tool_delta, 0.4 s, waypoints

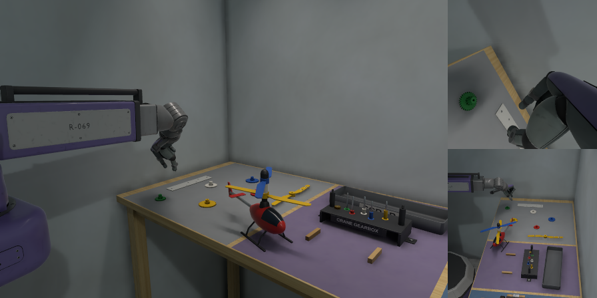R -194 287 1053, 24 90 36, -77 -5 63, 15, tips 15 24 122, 15 71 123, 6 36 87, -9 32 78, -18 32 70. Base. Camera 399, -1 22 98, 100 3 0

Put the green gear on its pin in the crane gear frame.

R551515520498508481499t500500500m499500499r500499499l500500500 B500500500
